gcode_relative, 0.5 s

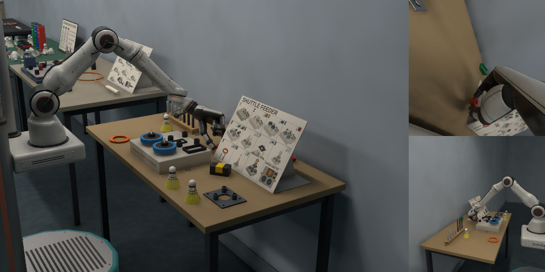R 745 -274 35, -7 -64 -77, 99 -10 0, 12, tips 22 42 176, 22 89 178, 9 62 92, -14 58 81, -31 58 74. Base. Camera -449 -2086 875, 49 80 -35, 85 -53 0

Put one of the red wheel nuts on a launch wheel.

G91 G1 X-63.2 Y30.2 Z59.8 A-0.2 B0.1 C-13.2 S0.0
M100 (thumb) -0.9 -0.1 0.1
M100 (middle) 0.1 2.3 -2.1
M100 (ring) 0.2 3.0 -1.0
M100 (little) -0.6 1.2 -0.9
